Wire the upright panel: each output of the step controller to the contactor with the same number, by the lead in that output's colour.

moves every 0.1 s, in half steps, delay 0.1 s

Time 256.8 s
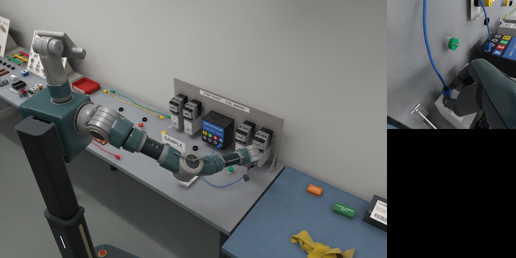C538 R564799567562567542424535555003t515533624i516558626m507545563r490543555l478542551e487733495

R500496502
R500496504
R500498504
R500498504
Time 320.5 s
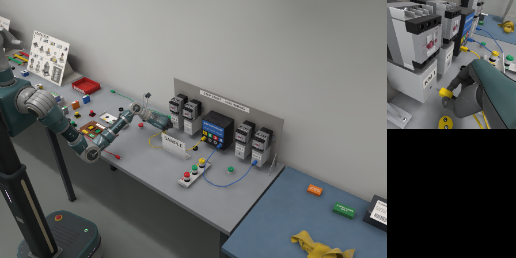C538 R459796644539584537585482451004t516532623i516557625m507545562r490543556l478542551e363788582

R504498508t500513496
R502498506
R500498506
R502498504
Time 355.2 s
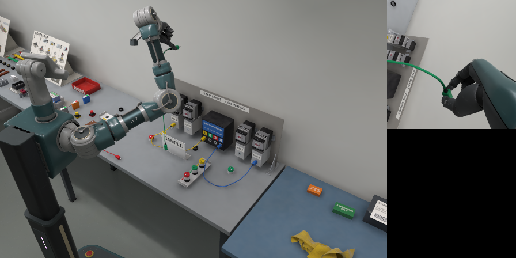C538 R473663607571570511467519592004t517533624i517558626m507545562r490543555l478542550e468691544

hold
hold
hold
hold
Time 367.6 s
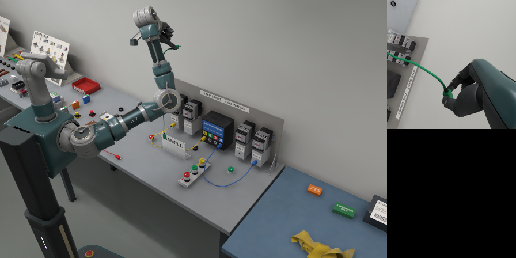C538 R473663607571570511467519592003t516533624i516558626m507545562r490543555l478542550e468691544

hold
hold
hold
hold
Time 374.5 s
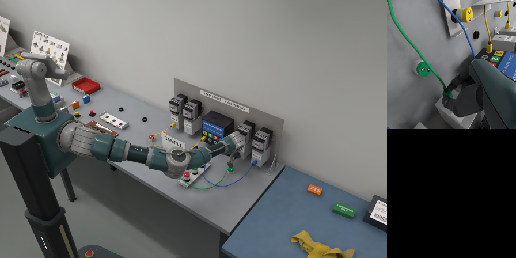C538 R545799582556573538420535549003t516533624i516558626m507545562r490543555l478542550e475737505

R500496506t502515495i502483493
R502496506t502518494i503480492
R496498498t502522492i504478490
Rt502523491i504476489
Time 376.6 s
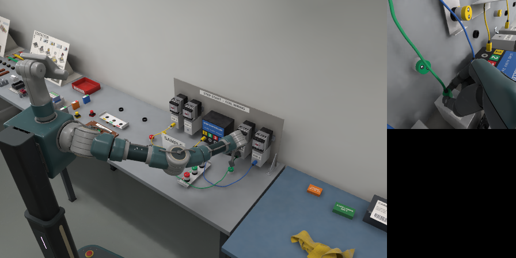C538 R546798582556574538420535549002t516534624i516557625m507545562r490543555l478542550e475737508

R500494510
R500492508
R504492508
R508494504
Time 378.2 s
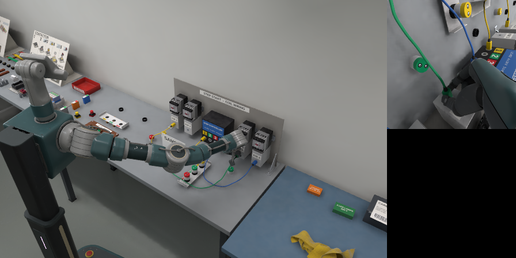C538 R547798584556574538420535549002t518535624i516558626m507545562r490543555l478542550e475737512

R506492506
hold
hold
R502492502
R498492496t499521492i504475489
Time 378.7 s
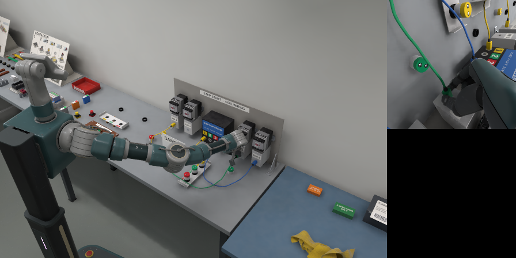C538 R547798584555574538420535549002t518535623i516558626m507545562r490543555l478542550e475737512

Rt499507498i501491497
R498492498t501500500i500501500
Rt501499500i500501500
Rt500498500i500501500
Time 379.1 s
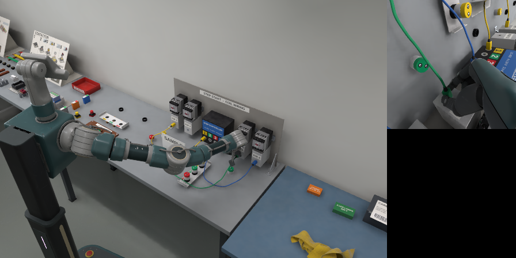C538 R547798584556573538420535549004t519533624i516560626m507545562r490543555l478542550e475737509

Ri500501499
Rt499496500i499504499m500500502r500499501l500499501
Rt498497500i499504499r500497503l501497503
Rt497498500m500498507r500499505l500499504
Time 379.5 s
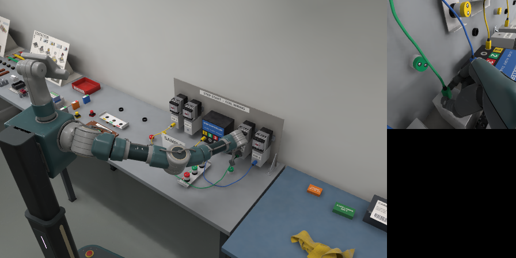C538 R547797584556573539420535549009t518530624i516564625m507545563r490542556l478541551e475737509

Rm499498508r500499504l501499503
Ri500499500r500500506l501500505
R492492496498506502500i500499500m500501504r500499505
R486488492496514506500m500500502r500500504l500500504
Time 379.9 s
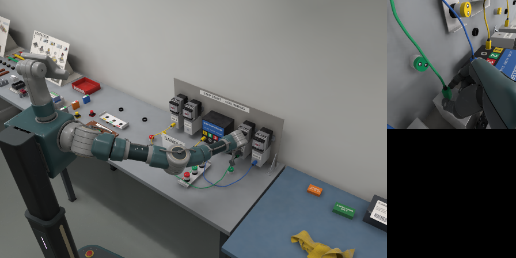C538 R547797583556573538421535550010t516529624i515565625m506543571r490540563l479539557e475737509

R478482486494520508500m500500502r500500502
R472480484492524510500t500496500i500504500m500500502
R468478487492530512500t500494500i500505500
R466480487490534516500
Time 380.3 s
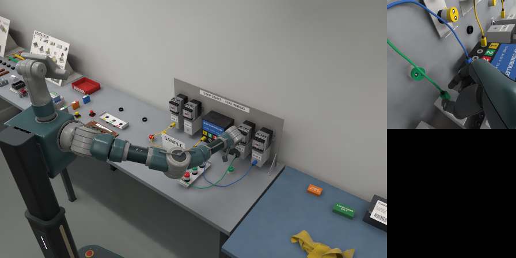C538 R542794580556579525427533561013t515527624i515567625m506543574r490540566l478539559e476735502

R464482489490534516500
R462484491492534516500
R458486491494534518500
R456488491494534518500
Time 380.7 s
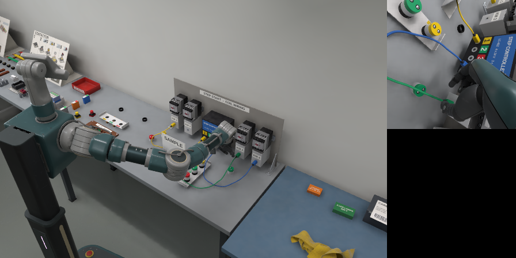C538 R535791577550586506441529576018t515524624i515570625m506544574r490540566l478539559e476731496

R456490493496534518500
R454494495496532520500
R452496495496532520500
R450496497498534520500e500484484
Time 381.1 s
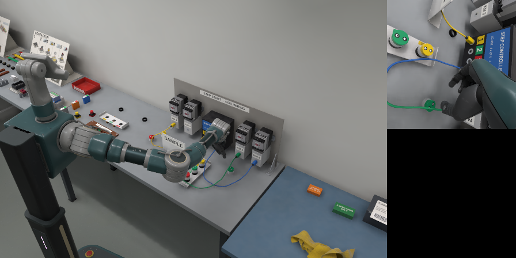C538 R525790575537593492458525587018t515524624i515570625m506544574r490540566l478539559e476729491

R450498497498534518500
R450498499500534518500
R446502499500532520500
R446504499502532520500
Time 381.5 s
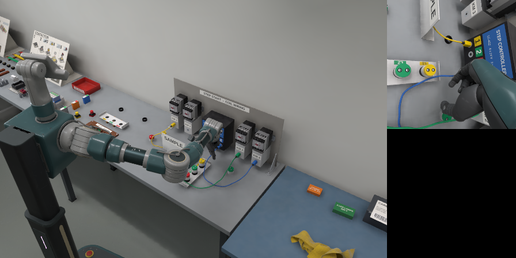C538 R513790574520597484478521595018t515523624i515570625m506544574r490540566l478539559e476726488

R444506499504534520500
R444506499504534520500
R444506501504532520500
R444508501506532520500
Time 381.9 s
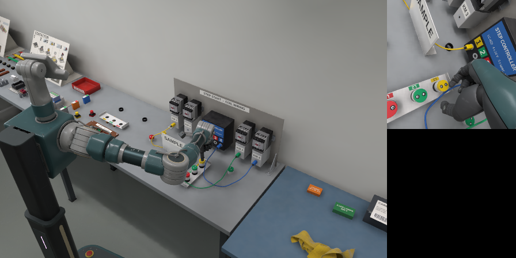C538 R501792574501599483499517599018t515523624i515570625m506544574r490540566l478539559e475723483

R442510503508532518500
R442512501508532518500
R440512501510532518500
R442512501510534518500
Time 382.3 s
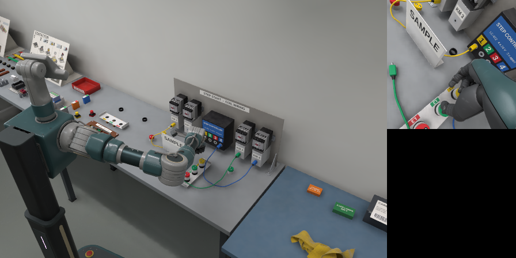C538 R488795574484598490521513597018t515523624i515570625m506544574r490540566l478539559e475721479

R442514501512532518500
R444516501512532516500
R446516501514534516500
R448516503516534514500
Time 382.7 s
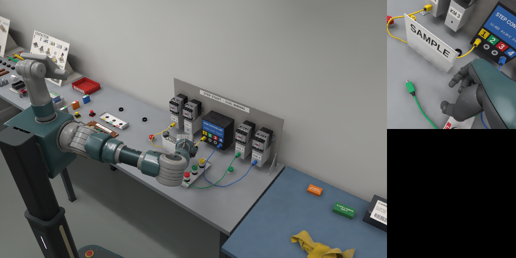C538 R475798575471595505543509590018t515523624i515570625m506544574r490540566l478539559e473717475

R448518501516532514500
R450516501516530514500
R454518503516530512500
R458518503516530510500
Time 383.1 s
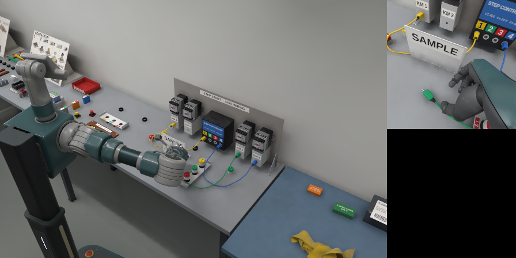C538 R464801576464590523562505578018t515523624i515570625m506544574r490540566l478539559e473716473

R462520503518530510500
R466520503520532510500
R474520502520530510500
R484516504518526506500
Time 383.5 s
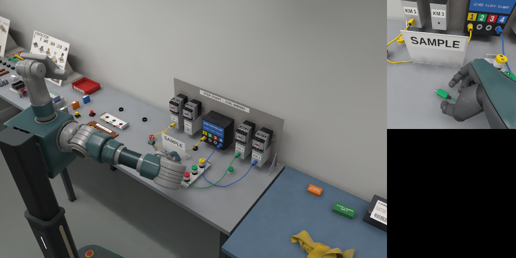C538 R457806577464583543578501563018t515523624i515570625m506544574r490540566l478539559e472721473

R492512504514520504500e492532494
R498510502510514504500
R500506498506508502500
hold
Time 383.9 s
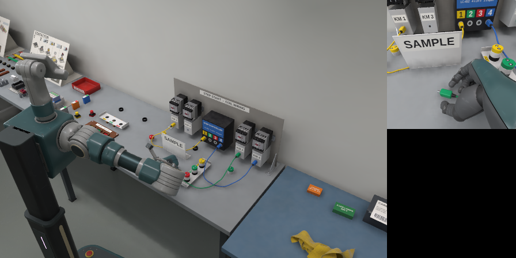C538 R456808578468577554586499552018t515523624i515570625m506544574r490540566l478539559e471727472

hold
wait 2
R498500500
R500502500
hold
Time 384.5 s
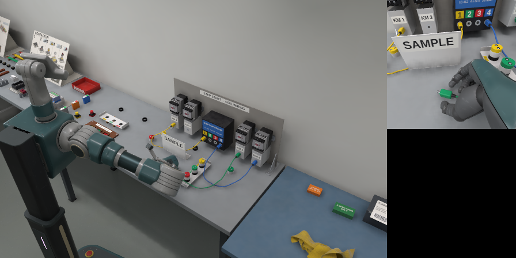C538 R456808578468577555586499551018t515523624i515570625m506544574r490540566l478539559e471728472

hold
hold
R498500502
R500504506502502502500
R500506506
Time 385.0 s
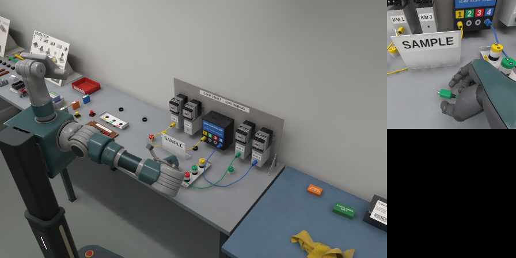C538 R456809578468577555586499551018t515523624i515570625m506544574r490540566l478539559e471728472

R500508506504502502500
R500508506504502502500
R500508504502502502500
R500506504502502502500
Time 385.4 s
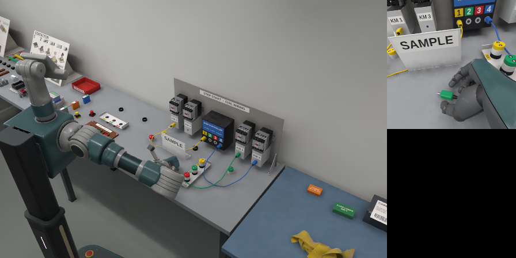C538 R457811580467575558587499550018t515523624i515570625m506544574r490540566l478539559e470731473

R498508502
R498510502
R498510500
R498508500
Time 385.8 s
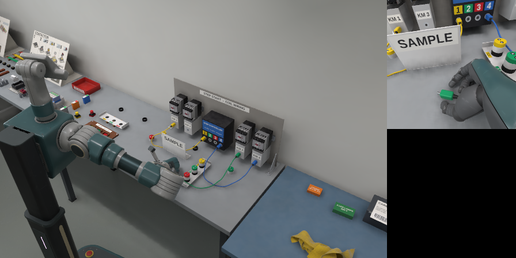C538 R457813581467574558587500549018t515523624i515570625m506544574r490540566l478539559e470734473

R498508500
R498508500
R498498500t498500501
hold
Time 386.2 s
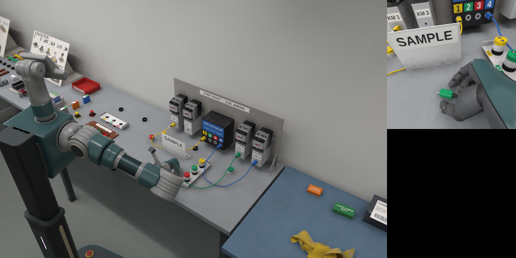C538 R457814581467574559587500549018t517524624i516570625m506544574r490540566l478539559e469735473

Rt497499500i499500500
Rt497500500
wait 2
Rt498504500i500497500
R498500498t499505500i500495500
Rt499506500
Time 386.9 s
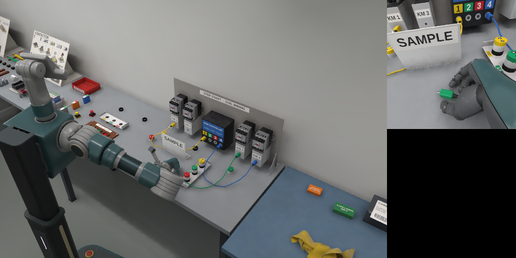C538 R457813581467574558587500549018t516524625i515570625m507544574r490540566l478539559e469734473

R498500500t499506500i500495500
Rt499505499i501495500
Rt499506499i501495500
Rt499505500i501495500
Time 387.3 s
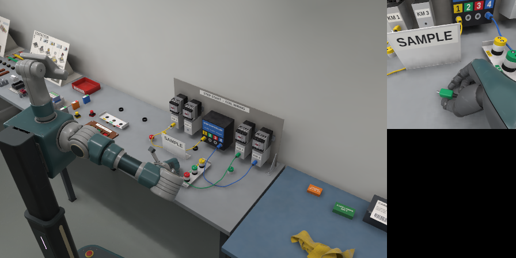C538 R457814580467574558587500549008t516530625i515563625m507543574r490540566l478539559e469734473

Ri500495500
Rt499501499i500497499
Rt500513495i502486495m500500498r500500498l501500499
Rt501522491i504478490m500500497r500500497l501500497
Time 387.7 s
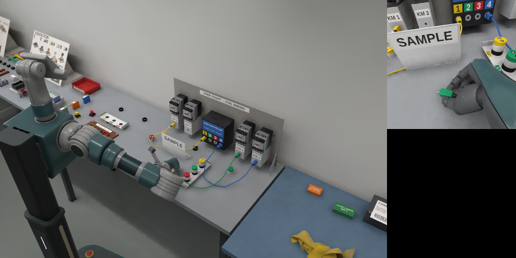C538 R457814580467574558587500549004t516533625i516560626m507544574r490540566l478539559e469734473

Rt501517494i503484494m500500497
Rt500513496i502488495m500500497r500500497l501500497
Rm500500497r500500497
Rm500500497l500500498
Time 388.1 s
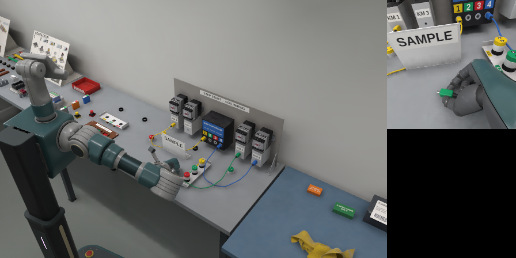C538 R457814580467574558587500549002t516534624i516559625m507544571r490540562l479539556e469734473

Rm500500497r500500497l500500498
hold
R498494498500502500500m500500497r500501497l500501498
R502476496500506502500
